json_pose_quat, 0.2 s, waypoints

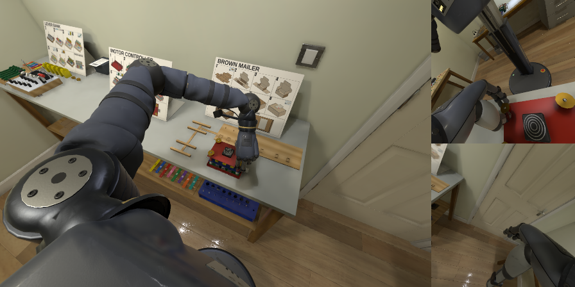R 358 -452 332, 0 0 -100, 100 0 0, 96, tips 15 -12 123, 21 106 124, 4 106 125, -13 107 122, -28 104 102. L 434 188 92, 2 0 -100, 82 58 2, 16, tips 16 -32 124, 24 -62 125, 6 -63 125, -10 -43 56, -22 -42 51. Base. Head 38 50. Camera 111 48 621, 50 40 -77, 62 -78 0
{"right": {"position": [0.358, -0.452, 0.332], "rotation": [0.000, -0.707, -0.707, 0.000], "gripper": 0.096, "thumb": [0.015, -0.012, 0.123], "index": [0.021, 0.106, 0.124], "middle": [0.004, 0.106, 0.125], "ring": [-0.013, 0.107, 0.122], "little": [-0.028, 0.104, 0.102]}, "left": {"position": [0.434, 0.188, 0.092], "rotation": [0.010, 0.459, 0.888, 0.008], "gripper": 0.016, "thumb": [0.016, -0.032, 0.124], "index": [0.024, -0.062, 0.125], "middle": [0.006, -0.063, 0.125], "ring": [-0.010, -0.043, 0.056], "little": [-0.022, -0.042, 0.051]}, "base": [0.000, 0.000, 0.000], "head": [0.670, 0.880]}

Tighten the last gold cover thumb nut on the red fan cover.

{"right": {"position": [0.357, -0.452, 0.331]}, "left": {"position": [0.433, 0.188, 0.093], "rotation": [0.009, 0.660, 0.751, 0.011], "gripper": 0.001, "thumb": [0.017, -0.057, 0.114], "index": [0.021, -0.048, 0.120], "middle": [0.006, -0.049, 0.119], "ring": [-0.010, -0.044, 0.055], "little": [-0.021, -0.042, 0.050]}, "head": [0.667, 0.880]}
